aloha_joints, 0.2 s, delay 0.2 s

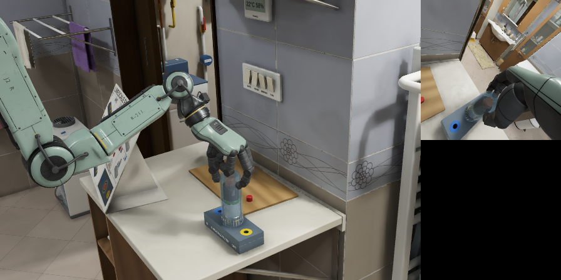R joints -1 6 107 -32 -93 55, 564 -92 171, 1 0 -100, 47 -88 0, 47, tips 13 21 148, 31 87 149, 8 87 150, -14 51 67. Torso joints 838. Base. Camera 6 -1056 753, 43 81 -39, 87 -49 -7
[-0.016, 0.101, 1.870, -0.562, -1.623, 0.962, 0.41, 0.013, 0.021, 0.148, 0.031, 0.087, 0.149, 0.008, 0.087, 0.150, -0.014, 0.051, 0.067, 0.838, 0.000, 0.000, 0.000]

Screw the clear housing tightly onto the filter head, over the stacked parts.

[-0.028, 0.113, 1.856, -0.584, -1.646, 1.002, 0.28, 0.028, 0.040, 0.146, 0.030, 0.079, 0.148, 0.008, 0.079, 0.147, -0.014, 0.051, 0.067, 0.838, 0.000, 0.000, 0.000]
